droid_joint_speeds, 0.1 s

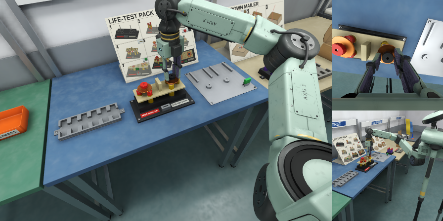R joints 46 106 -76 90 -73 103 38, 748 14 120, 0 0 -100, 17 -99 0, 34. Torso joints 601. Base. Camera 236 232 517, 63 -22 -74, -39 -92 -5

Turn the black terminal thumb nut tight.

[-0.01, -0.08, 0.06, 0.09, -0.15, 0.03, -2.03, 0.72, 0.014, 0.000, 0.000, 0.00]
